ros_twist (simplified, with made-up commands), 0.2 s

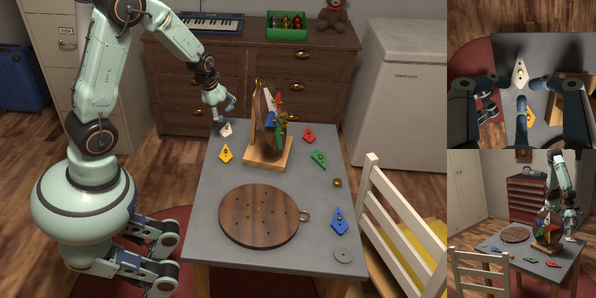R 364 250 88, 29 18 -94, 70 -71 9, 31, tips 0 -27 133, 18 11 133, -18 11 133. Base. Camera 281 -844 828, 6 77 -64, 100 -8 0

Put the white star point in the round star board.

twist: {linear: {x: 0.000, y: 0.000, z: 0.000}, angular: {x: 0.00, y: 0.00, z: 0.00}}
gripper: {position: 0.025}
thumb: {thumb_x: 0.000, thumb_y: 0.014, thumb_z: 0.000}
index: {index_x: 0.000, index_y: 0.000, index_z: 0.000}
middle: {middle_x: 0.000, middle_y: 0.000, middle_z: 0.000}
cmd_vel: {linear: {x: 0.000, y: 0.000}, angular: {z: 0.00}}
